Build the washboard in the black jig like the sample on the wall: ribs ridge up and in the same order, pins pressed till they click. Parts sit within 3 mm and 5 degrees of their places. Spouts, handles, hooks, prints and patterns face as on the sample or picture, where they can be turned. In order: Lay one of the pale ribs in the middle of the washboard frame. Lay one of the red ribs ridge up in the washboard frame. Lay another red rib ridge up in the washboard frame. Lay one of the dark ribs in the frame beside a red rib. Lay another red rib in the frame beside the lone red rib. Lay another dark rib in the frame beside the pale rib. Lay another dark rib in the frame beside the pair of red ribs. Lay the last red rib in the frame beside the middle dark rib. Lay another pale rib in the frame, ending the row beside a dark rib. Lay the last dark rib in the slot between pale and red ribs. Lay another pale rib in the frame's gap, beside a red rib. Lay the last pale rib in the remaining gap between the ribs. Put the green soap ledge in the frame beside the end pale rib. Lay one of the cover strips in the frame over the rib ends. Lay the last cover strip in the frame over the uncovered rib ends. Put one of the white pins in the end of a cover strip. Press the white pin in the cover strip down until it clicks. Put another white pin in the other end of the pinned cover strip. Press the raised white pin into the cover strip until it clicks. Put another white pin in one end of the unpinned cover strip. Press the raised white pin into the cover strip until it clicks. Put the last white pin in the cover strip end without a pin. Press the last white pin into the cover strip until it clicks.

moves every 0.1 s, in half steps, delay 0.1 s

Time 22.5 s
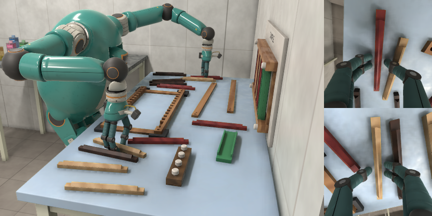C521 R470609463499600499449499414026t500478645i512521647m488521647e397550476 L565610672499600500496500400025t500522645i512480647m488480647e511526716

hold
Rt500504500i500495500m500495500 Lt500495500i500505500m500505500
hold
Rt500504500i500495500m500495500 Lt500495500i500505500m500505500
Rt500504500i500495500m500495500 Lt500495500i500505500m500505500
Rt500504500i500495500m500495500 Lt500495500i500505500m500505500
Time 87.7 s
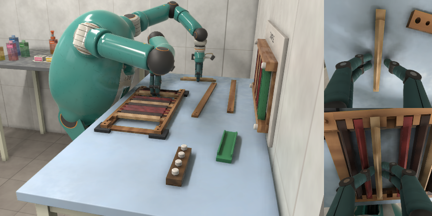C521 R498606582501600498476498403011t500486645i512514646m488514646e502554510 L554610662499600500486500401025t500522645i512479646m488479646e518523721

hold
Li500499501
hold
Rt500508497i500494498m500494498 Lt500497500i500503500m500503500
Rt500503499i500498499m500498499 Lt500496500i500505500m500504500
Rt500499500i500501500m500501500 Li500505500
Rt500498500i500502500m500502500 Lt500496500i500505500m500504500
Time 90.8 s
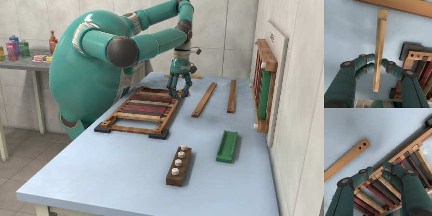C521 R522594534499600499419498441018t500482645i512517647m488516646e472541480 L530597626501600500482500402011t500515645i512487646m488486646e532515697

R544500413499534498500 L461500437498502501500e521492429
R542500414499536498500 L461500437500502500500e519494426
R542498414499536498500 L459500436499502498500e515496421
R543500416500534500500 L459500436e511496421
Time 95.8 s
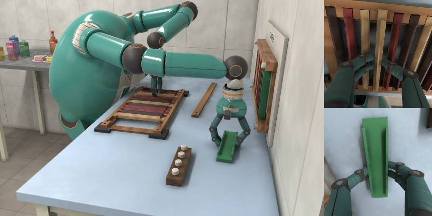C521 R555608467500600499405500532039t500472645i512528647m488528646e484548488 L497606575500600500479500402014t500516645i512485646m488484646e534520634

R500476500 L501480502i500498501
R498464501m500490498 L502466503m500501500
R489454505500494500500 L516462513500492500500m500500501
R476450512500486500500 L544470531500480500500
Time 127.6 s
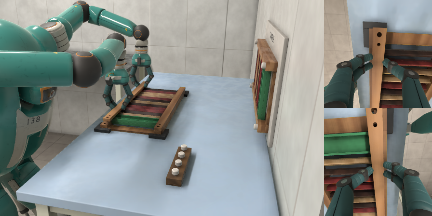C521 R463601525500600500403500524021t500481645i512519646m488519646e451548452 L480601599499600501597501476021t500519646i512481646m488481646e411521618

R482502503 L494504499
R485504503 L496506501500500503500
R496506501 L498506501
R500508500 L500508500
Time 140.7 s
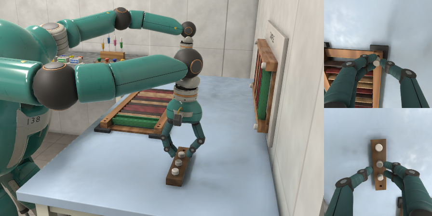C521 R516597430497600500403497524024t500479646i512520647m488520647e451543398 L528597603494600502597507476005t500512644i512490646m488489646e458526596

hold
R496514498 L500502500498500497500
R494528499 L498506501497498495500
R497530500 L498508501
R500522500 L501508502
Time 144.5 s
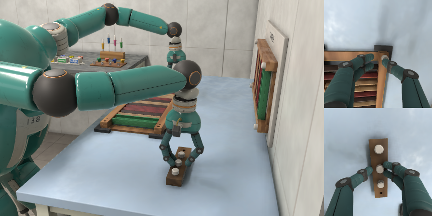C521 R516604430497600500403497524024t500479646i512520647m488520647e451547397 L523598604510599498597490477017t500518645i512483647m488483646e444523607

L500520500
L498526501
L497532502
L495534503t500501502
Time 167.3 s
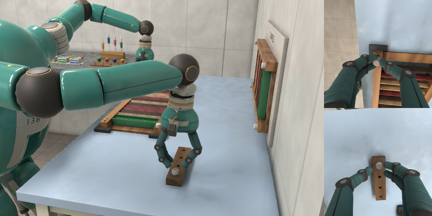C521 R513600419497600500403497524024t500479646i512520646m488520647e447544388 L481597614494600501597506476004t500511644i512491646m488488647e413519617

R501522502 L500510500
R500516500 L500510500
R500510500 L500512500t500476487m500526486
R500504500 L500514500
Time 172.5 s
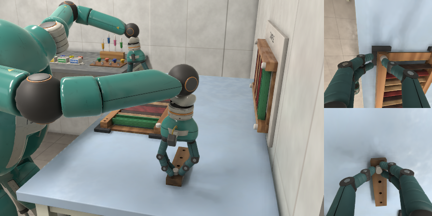C521 R513604419497600501403496524008t500487645i512511647m488513646e447547389 L476600615514599497596486476017t500517645i512482647m488483646e397521618

Lt500510504
R504494502 L496524501t500511504
R502484503t500526485 L496516501
R502470503m500476488 L498498501
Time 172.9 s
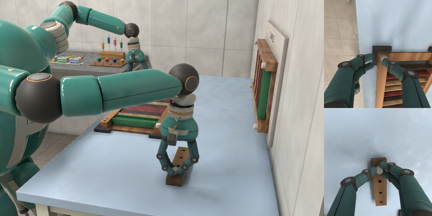C521 R513603419497600501403496524005t500489644i512510646m488513646e447546389 L476600615513599497596487476019t500519646i512482647m488483646e396521618

R500460507 L500480500
R486452522 L504466499503500508500t500503501
R467450540 L503466500502500510500t500494498
R452466561 L501480502502500513500t500492497
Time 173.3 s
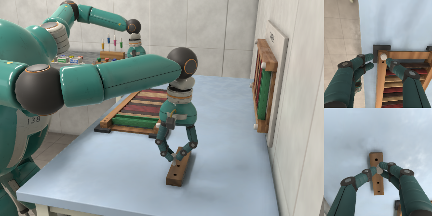C521 R511594423497600501403497524005t500489644i512510646m488513646e447542388 L476595615509600498597491476027t500527649i512482647m488483646e397520618

R444484576500500503500 L502494503503500515500
R440496581 L502504503502500510500
R440500581t500525485 L501508502502500506500
R439502580 L500508500
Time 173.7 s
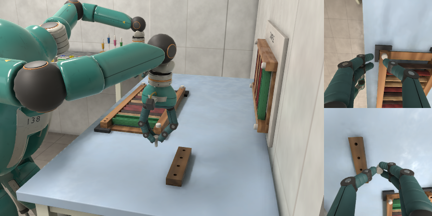C521 R499590439496600500403496524005t500489644i512510646m488513646e447541388 L476594616500600500597500476019t500519646i512482647m488483646e402519618

R439502580 L500506500
R438500583
R438500583502500503500
R440502581
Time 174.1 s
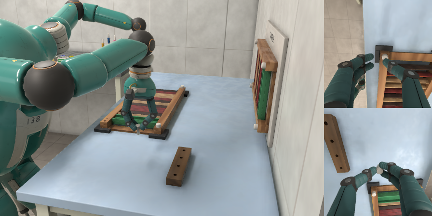C521 R485590457496600501403496524005t500489644i512510646m488513646e449541393 L476594616500600500597501476019t500519646i512482647m488483646e403519618

R440502581
R440502581
R440500581
R440502581500500503500
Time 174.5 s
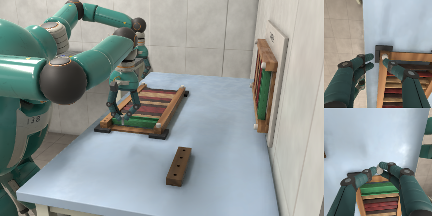C521 R472590476495600502403495524005t500489644i512510646m488513646e453542403 L476594616500600500597501476019t500519646i512482647m488483646e403519618

R439502580
R444506574
R451510566
R462516551
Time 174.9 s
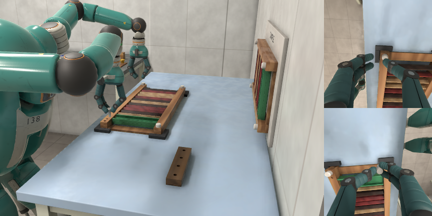C521 R459591493494600501403494524005t500489644i512510646m488513646e455542417 L476594616500600500597501476019t500519646i512482647m488483646e403519618

R474520536
R485520518
R496516505
R500512500
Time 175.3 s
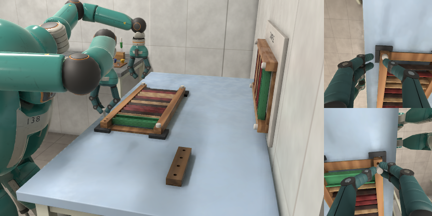C521 R454595499494600501403494525005t500489644i512510646m488513646e456544425 L476594616500600500597501476019t500519646i512482647m488483646e403519618

hold
R500502500
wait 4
R499502498
hold
Rt500524487i500480490m500475488
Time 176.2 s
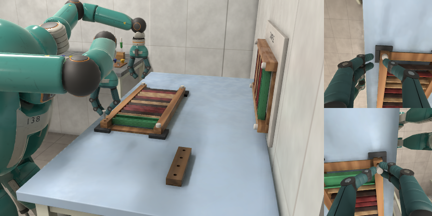C521 R454596499494600502403494524005t500489644i512510646m488513646e456545424 L476594616500600500597501476019t500519646i512482647m488483646e403519618

hold
hold
R500506500
R500512500499500498500
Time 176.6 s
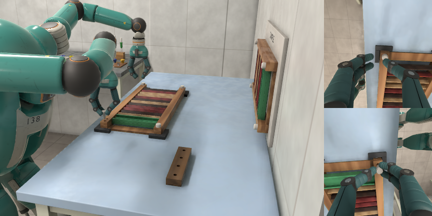C521 R454596499494600502403494524005t500489644i512510646m488513646e456545424 L476594616500600500597501476019t500519646i512482647m488483646e403519618

R500512500
R498510501
R500510500
R500512500
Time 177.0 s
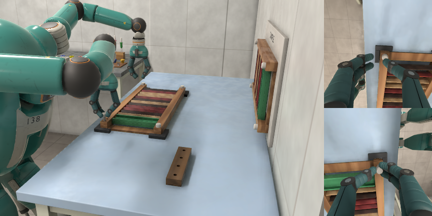C521 R454598499495600501403495524005t500489645i512510646m488513646e456546424 L476594616500600500597501476019t500519646i512482647m488483646e403519618

R503514500
R502520499t500527485i500479489m500474487
R500526500t500530481i500476487m500471484
R500526500t500533478i500474485m500469482
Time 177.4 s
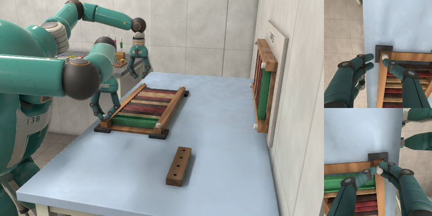C521 R454601499495600501403495524005t500489644i512510646m488513646e455548424 L476594616500600500597501476019t500519646i512482647m488483646e403519618

R499524498t500534476i500473484m500468481
Rt500535475m500469483
Ri500474485
hold
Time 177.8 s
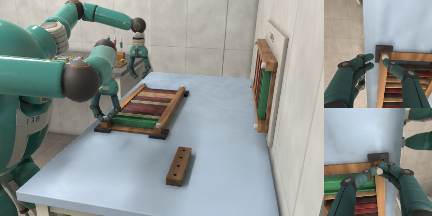C521 R455602499495600502403495524003t500490644i512509644m488512646e455548424 L476595616500600500597501476019t500519646i512482647m488483646e403519618

R499518498t500527484i500480490m500476489
R499512498t500510495i500493497m500491497
R499504498t500499500i500501500m500501500
R499502498t500498500i500502500m500502500
R499500498t500498500i500502500m500502500
R499494498498500494500t500498500i500502500
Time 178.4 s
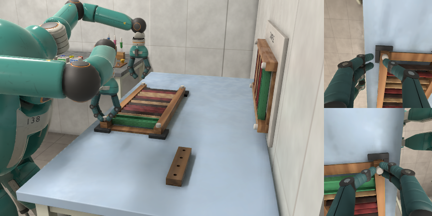C521 R454602499495600501403495524008t500487644i512511645m488515646e455548424 L476595616499600500597501476019t500519646i512482647m488483646e403519618

R498488501498500490500m500501500
R495482503498500487500
R490482502498500487500
R479486505496500488500t500499500i500502500
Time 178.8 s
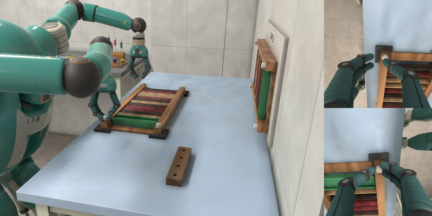C521 R454599500501600500403501524012t500485644i512512645m488516646e456545425 L476594616500600500597501476019t500519646i512482647m488483646e403519618

R473492507498500490500t500498501i500503501
R477498506499500491500t500497501i500504501
R485500503498500494500i500503501m500501500
R492502503t500498501
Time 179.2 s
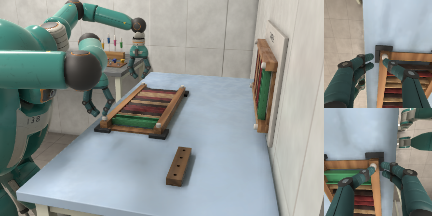C521 R449597501510599498404510524015t500484645i512515645m488517646e456542428 L476594616500600500597501476019t500519646i512482647m488483646e403519618

R497506502i500502501
R500514500
R500520500
R499528498
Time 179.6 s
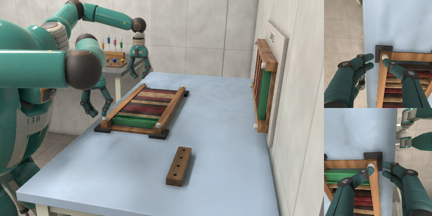C521 R449598501511599498404512524018t500483645i512517646m488517646e456542429 L476594616500600500597500476019t500519646i512482647m488483646e403519618

R500532500t500497501
R500534500
R500528500t500495503
R498528501t500494504
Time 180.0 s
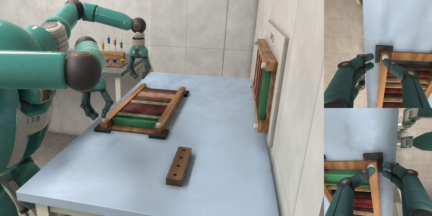C521 R449600501513599498404513524016t500485643i512517647m488517646e456543429 L476594616500600500597501476019t500519646i512482647m488483646e403519618

hold
Rt500493505
Rt500492505
Rt500485505i500506500m500506500 Lt500503499i500496500m500496500
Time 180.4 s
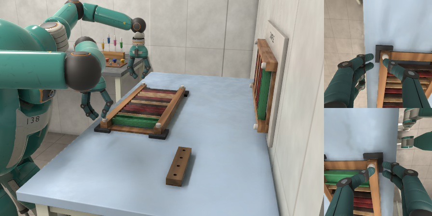C521 R449600501513599497404514525016t500485643i512517647m488517646e456543430 L476594616499600500597501476019t500519646i512482647m488483646e403519618

R500522500t500475504i500513500m500513500 L501494502t500512499i500488500m500487500e497508502
R502514499t500472504 L503484500t500512500i500488500m500487500
R504496499t500472504 L503472500
R508474497t500475503 L502462503
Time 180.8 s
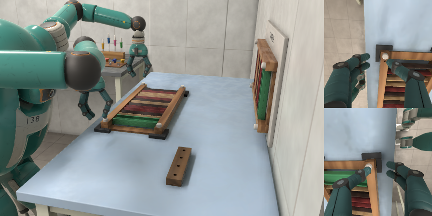C521 R448600501512599497404513524042t500470646i512528647m488528647e455543430 L476592616500600500597500476040t500530645i512472647m488472647e403520618

R503452498502500506500t500497500 L504460517
R499440498501500509500t500510498 L505464531
R500438500502498510500t500513498 L509470540
R501440502502498510500t500510499e499452491 L513472542
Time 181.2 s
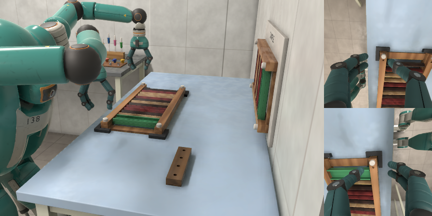C521 R448589501508600498403508524052t500461646i512530647m488530646e456539429 L477584620500600500597500476044t500531646i512470647m488469647e402519618

R503448500502500510500e498452494 L510476539
R500458500501500509500 L508476536499502498500
R500472500502500506500 L507482527
R500482500 L504490517
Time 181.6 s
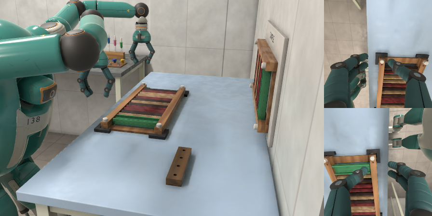C521 R449579501501600500403501524045t500468646i512530647m488530646e455531428 L479578629500600499597500476044t500531646i512470647m488469647e405519618

R500492500 L503496508
hold
hold
L500502500
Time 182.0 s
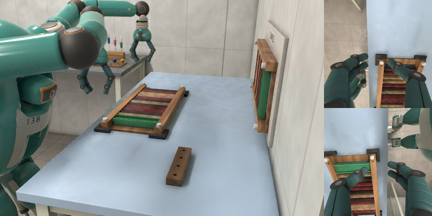C521 R449577501500600501403500524045t500469646i512530647m488530646e455530427 L480577630500600500597500475044t500531646i512470647m488469647e406519618

hold
hold
hold
hold
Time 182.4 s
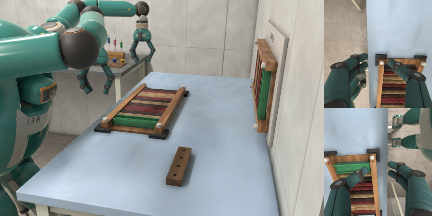C521 R449577501500600500403500524045t500469646i512530647m488530646e455530427 L480577630500600500597500475044t500531646i512470647m488469647e406519618

hold
hold
hold
hold
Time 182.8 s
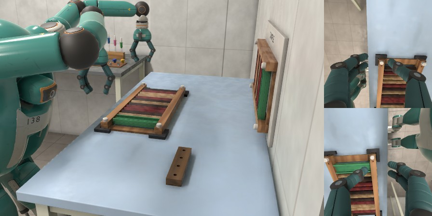C521 R449577501500600500403500524045t500469646i512530647m488530646e455530427 L480577630500600500597500475044t500531646i512470647m488469647e406519618

done
